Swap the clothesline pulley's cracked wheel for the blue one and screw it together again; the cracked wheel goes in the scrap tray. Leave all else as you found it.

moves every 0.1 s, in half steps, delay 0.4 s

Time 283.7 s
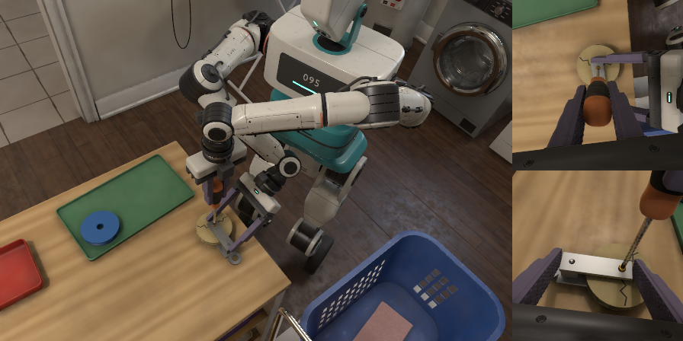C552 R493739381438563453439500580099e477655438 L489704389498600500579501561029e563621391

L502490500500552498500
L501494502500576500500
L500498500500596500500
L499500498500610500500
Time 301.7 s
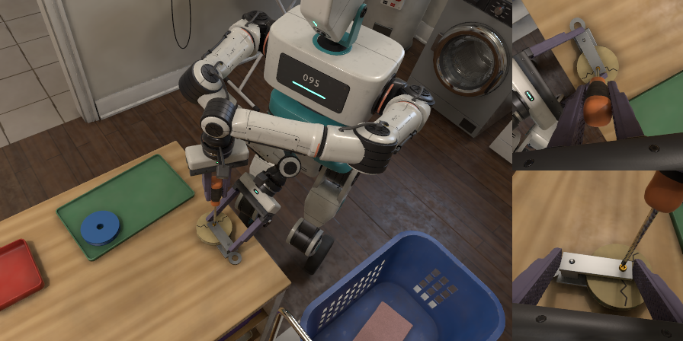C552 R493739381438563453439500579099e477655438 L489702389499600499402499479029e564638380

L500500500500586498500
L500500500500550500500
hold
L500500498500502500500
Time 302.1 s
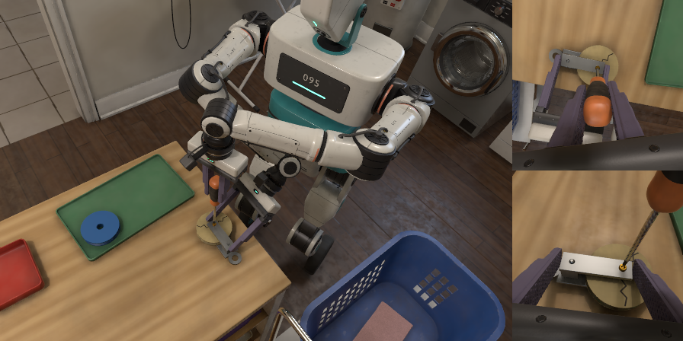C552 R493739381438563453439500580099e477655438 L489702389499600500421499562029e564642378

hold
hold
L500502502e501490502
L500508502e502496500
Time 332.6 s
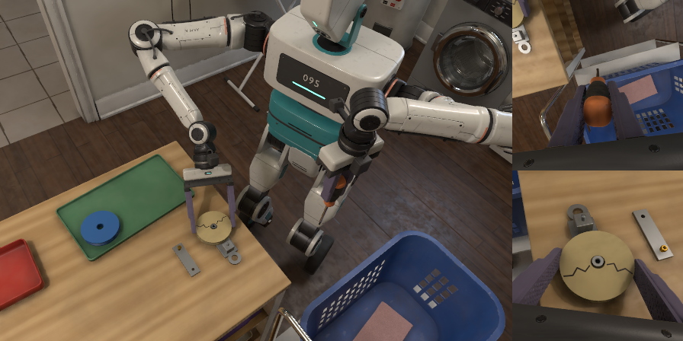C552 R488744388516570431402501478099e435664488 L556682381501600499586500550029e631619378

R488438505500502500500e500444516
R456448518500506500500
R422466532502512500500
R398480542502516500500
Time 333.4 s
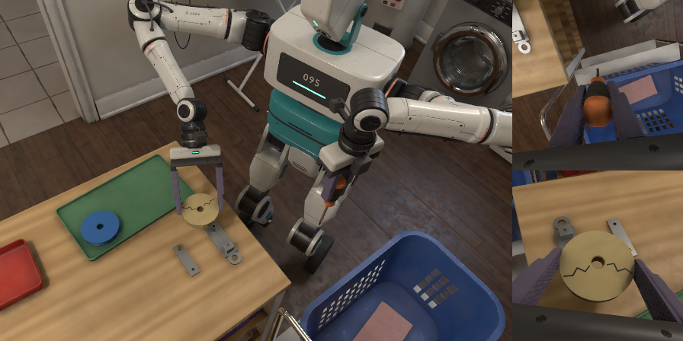C552 R476727393512571430401501484099e434651498 L556682381501600500586500550029e631618378

R383488547500520502500e514528576
R387492548500518500500e516520560
R396490542500516502500
R424494532500512502500
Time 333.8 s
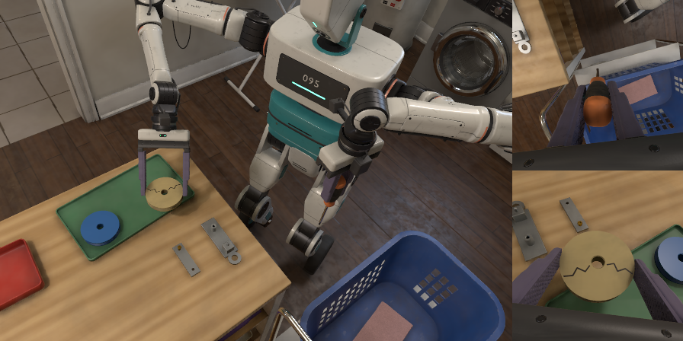C552 R451725404502570429400501498099e434654519 L556682381501600500586500551029e631618379

R451494521500508502500
R477498511
R493498502500502500500
hold
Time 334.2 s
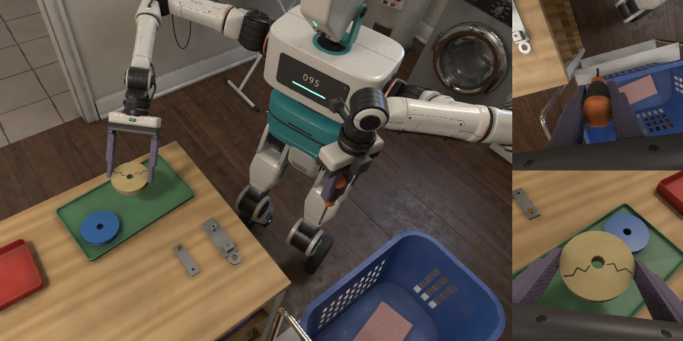C552 R427723413493570429401500510099e437658533 L556682381501600499586500550029e631618379

hold
hold
hold
B504500496
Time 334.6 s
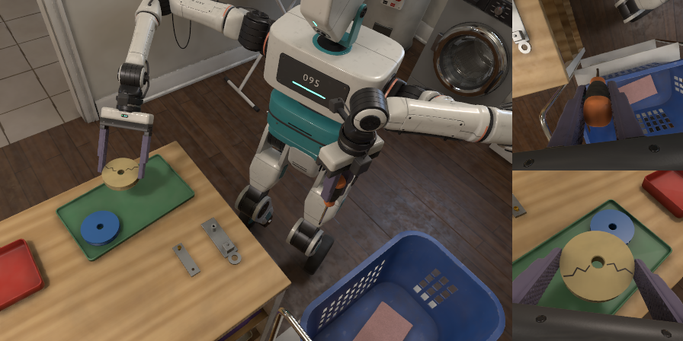C552 R423722415491570429401500513099e438659536 L556682381501600500586500550029e631618379

B517500485
B532499470
R495506497 B543498460
R496504499 B545498459
B537499466
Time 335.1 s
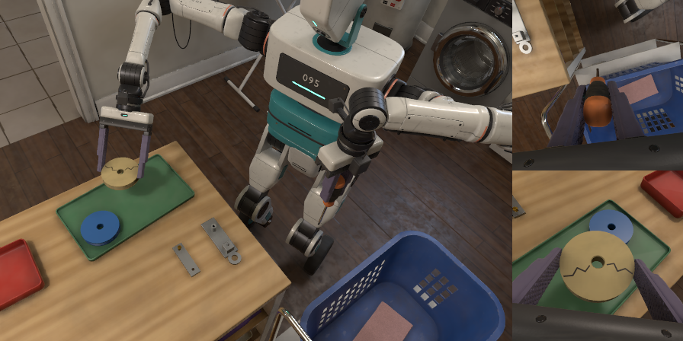C552 R422722416490570429401500514099e438659536 L555682380500600499587500550029e630618378

L501498502 B522500479
R504496501 B506500496
B499500513
L504498501 B498500527
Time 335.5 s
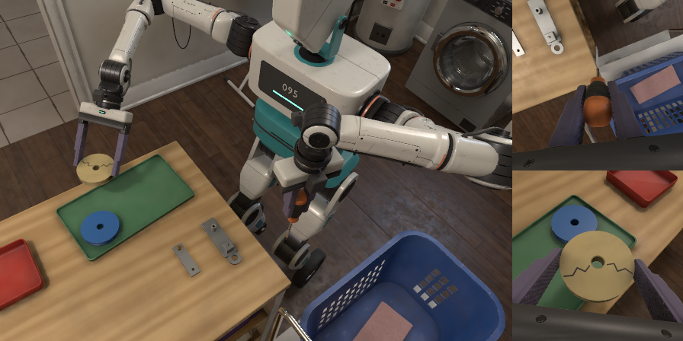C552 R403723419482570431403501525099e434659536 L531682367501600500592499539029e608618359

R500500498 L503500497 B500500539
R499500496 B500500550
B501500560
R502498499 B501500567
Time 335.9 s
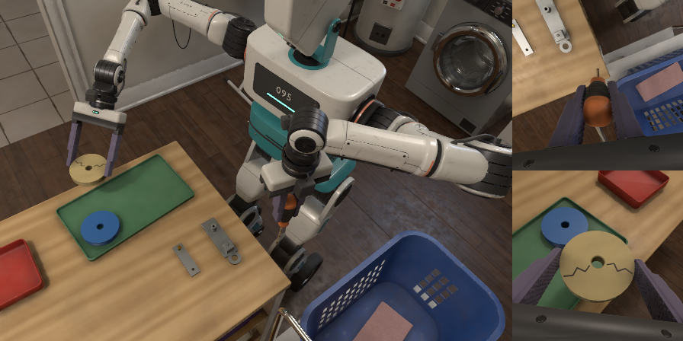C552 R401722416482570431403500525099e432659535 L530682365501600499592500540029e602618354

B501500571
B501500573
B501500571
B501500567
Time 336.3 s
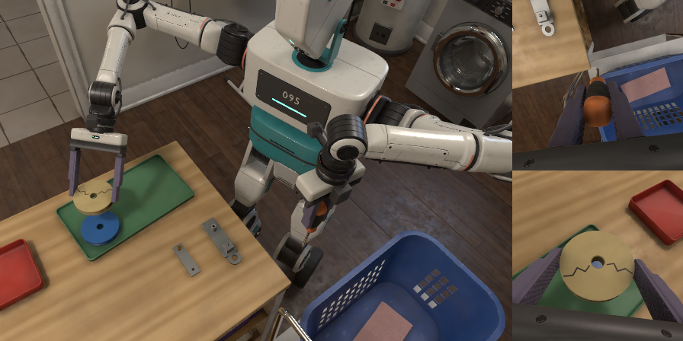C552 R411722391494570429400500509099e423659516 L547682363500600499584500554029e619618362

B501500560
B500500550
B500500538
B500500525
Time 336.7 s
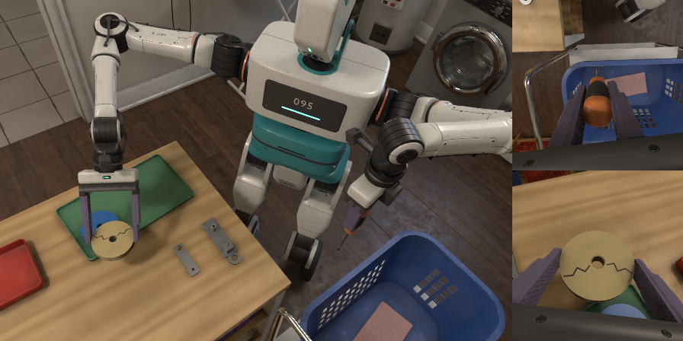C552 R431722362510570430401500487099e415659486 L569682363500600500570500571029e640618379

R498500501 B500500512
R497500503 L498500500
R497500503
hold
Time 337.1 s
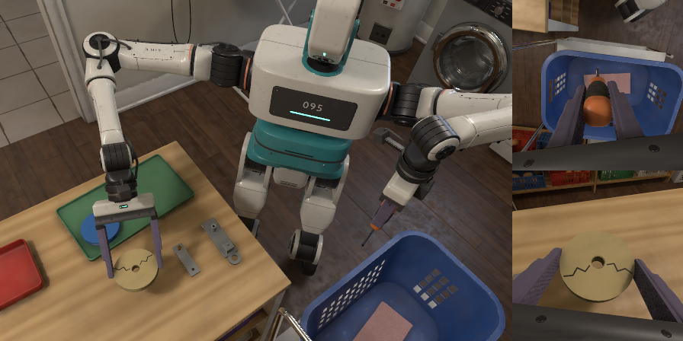C552 R447722345519570432404500473099e413659463 L583682367500600500559500580029e652618394

hold
R484500500500502500500
R463500501500506500500
R432502499502510500500
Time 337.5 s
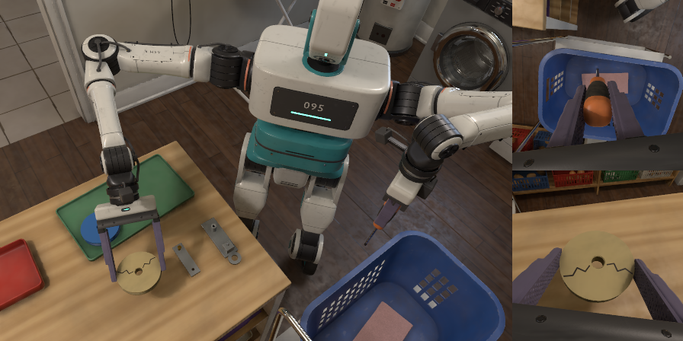C552 R448722345520570432404500472099e413659461 L584682367501600500559500581029e653618396

R403504498502514500500
R387504498502516500500
R378504500501518502500
R376502499500520502500
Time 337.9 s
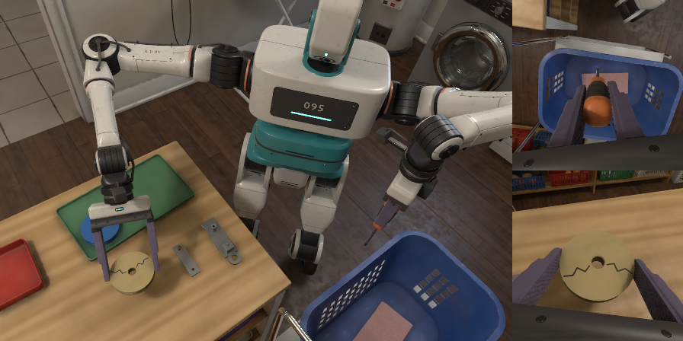C552 R442722345518570431403500475099e413660462 L584682367501600500559500581029e653618396

R376504499500520502500
R377502497500518502500
R379504498500518502500e502494478
R379502498498518501500e502492469
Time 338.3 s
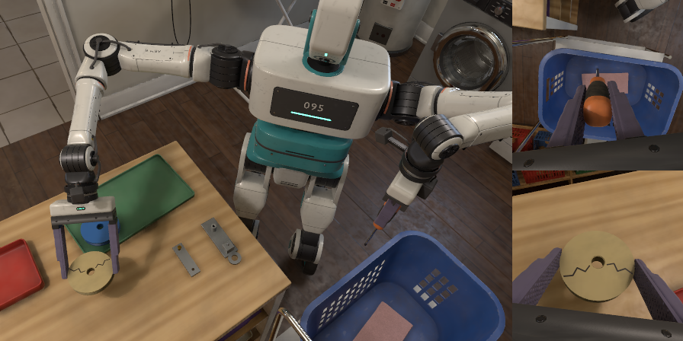C552 R417723344509571431401500487099e413661465 L584682367501600500559500581029e653618396

R379502498498520501500
R383502499498518501500
R393502500498516501500
R419502500500514502500
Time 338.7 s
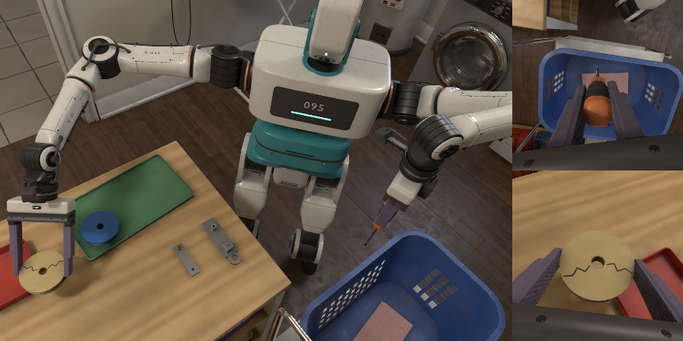C552 R390724344500571430400500500099e413661462 L584682367501600500559500581029e653618396

R451502500500510502500
R477502500
hold
hold
